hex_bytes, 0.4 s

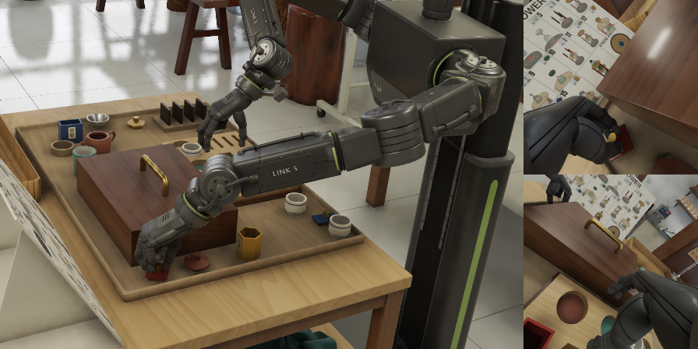R -18 709 1497, 1 100 0, -93 1 -37, 66, tips 13 0 104, 20 78 106, 5 79 105, -8 33 54, -18 33 47. L -112 782 1143, 0 100 0, 99 0 12, 8, tips 13 -29 104, 20 -48 105, 5 -50 105, -9 -34 52, -17 -33 48. Base. Camera 1614, 4 46 89, 100 -9 0

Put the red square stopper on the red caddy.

528B888067F8800A132CD80080080080080080080080080080080E80D7F97FF81781D81457F7FF7FF7F4FFF8008008008008008008008008008018007EE7FA8007ED800800800
